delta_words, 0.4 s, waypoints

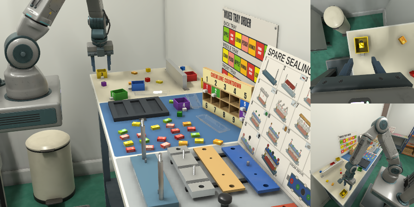R -255 501 1780, -4 98 21, 98 0 19, 56. Base. Camera 558, -1 36 93, 100 3 0

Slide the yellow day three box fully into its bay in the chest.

R down 41 away 8 tipaway 0 close 31 B500500500
